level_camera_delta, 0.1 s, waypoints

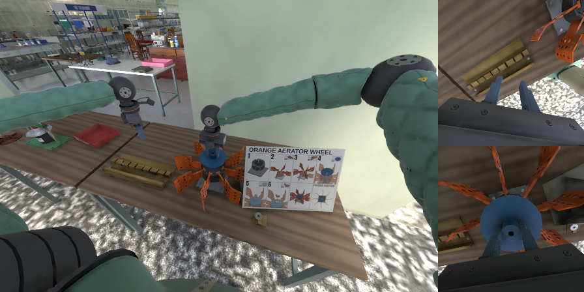R -28 500 503, 0 100 0, 96 0 -28, 36. L -360 415 548, 0 100 -1, 48 -1 -88, 36. Base. Camera 697, 0 66 75, 100 0 0

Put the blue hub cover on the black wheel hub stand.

R499510500500499500464 L501500500501499500500 B500500500
